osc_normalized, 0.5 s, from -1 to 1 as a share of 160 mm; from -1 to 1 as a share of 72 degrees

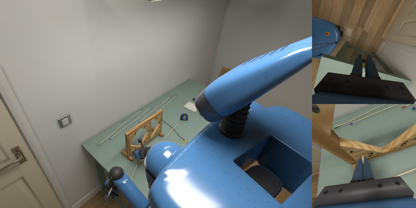R 631 60 72, 72 12 -68, 12 -99 -4, 5. L 379 336 142, 13 14 -98, 85 49 18, 14. Base. Camera -192 452 1215, 66 -45 -60, -54 -84 4

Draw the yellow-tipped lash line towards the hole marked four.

[-0.058, -0.018, -0.002, 0.000, 0.000, 0.000, 0.99, 0.464, -0.615, -0.303, -0.039, 0.084, -0.201, 0.99, 0.000, 0.000, 0.000]
